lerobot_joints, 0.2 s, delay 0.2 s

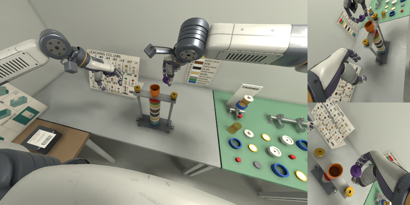R joints 110 19 -96 106 73 -71 70, 513 57 344, 0 0 -100, 92 39 0, 39, tips 15 15 125, 24 70 126, 6 68 126, -10 42 56, -22 41 51. L joints 96 86 -84 123 102 -63 -9, 438 302 313, 0 0 -100, -70 71 0, 60, tips 15 -9 124, 23 -84 125, 6 -85 126, -10 -40 66, -22 -39 60. Torso joints 728. Base. Head 15 51. Camera 123 19 653, 61 16 -78, 26 -97 0
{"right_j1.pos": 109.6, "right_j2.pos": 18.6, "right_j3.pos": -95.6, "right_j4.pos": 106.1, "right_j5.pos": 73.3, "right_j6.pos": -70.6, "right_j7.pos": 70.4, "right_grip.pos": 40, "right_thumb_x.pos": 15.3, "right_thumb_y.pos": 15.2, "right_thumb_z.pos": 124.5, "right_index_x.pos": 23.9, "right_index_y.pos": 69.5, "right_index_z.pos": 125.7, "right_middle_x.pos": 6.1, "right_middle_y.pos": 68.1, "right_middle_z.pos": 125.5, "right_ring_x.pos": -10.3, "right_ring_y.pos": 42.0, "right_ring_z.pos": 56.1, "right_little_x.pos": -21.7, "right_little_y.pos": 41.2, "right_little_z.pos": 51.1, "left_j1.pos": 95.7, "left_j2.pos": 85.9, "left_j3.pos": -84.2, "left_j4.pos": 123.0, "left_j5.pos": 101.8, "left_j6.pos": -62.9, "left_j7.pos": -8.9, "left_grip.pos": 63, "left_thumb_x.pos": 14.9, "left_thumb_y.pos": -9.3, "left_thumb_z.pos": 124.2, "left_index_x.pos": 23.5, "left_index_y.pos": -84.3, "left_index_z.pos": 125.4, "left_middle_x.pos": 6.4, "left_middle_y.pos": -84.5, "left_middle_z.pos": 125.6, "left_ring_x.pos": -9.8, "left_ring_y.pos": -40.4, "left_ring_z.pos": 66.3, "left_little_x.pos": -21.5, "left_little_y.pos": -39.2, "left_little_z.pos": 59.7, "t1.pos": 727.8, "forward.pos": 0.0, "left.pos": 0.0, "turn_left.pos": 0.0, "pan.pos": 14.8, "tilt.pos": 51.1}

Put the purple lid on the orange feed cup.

{"right_j1.pos": 112.8, "right_j2.pos": 11.9, "right_j3.pos": -93.6, "right_j4.pos": 108.1, "right_j5.pos": 75.4, "right_j6.pos": -74.5, "right_j7.pos": 78.4, "right_grip.pos": 25, "right_thumb_x.pos": 16.4, "right_thumb_y.pos": 34.5, "right_thumb_z.pos": 121.4, "right_index_x.pos": 22.7, "right_index_y.pos": 60.2, "right_index_z.pos": 123.7, "right_middle_x.pos": 5.5, "right_middle_y.pos": 59.0, "right_middle_z.pos": 122.4, "right_ring_x.pos": -10.5, "right_ring_y.pos": 42.2, "right_ring_z.pos": 55.7, "right_little_x.pos": -21.0, "right_little_y.pos": 40.4, "right_little_z.pos": 52.0, "left_j1.pos": 95.6, "left_j2.pos": 85.8, "left_j3.pos": -84.3, "left_j4.pos": 123.0, "left_j5.pos": 101.7, "left_j6.pos": -62.7, "left_j7.pos": -8.8, "left_grip.pos": 63, "left_thumb_x.pos": 14.3, "left_thumb_y.pos": -8.9, "left_thumb_z.pos": 124.6, "left_index_x.pos": 23.6, "left_index_y.pos": -84.8, "left_index_z.pos": 125.5, "left_middle_x.pos": 6.4, "left_middle_y.pos": -84.4, "left_middle_z.pos": 125.6, "left_ring_x.pos": -9.9, "left_ring_y.pos": -39.7, "left_ring_z.pos": 66.1, "left_little_x.pos": -21.0, "left_little_y.pos": -39.1, "left_little_z.pos": 59.1, "t1.pos": 728.6, "forward.pos": 0.0, "left.pos": 0.0, "turn_left.pos": 0.0, "pan.pos": 14.8, "tilt.pos": 51.1}
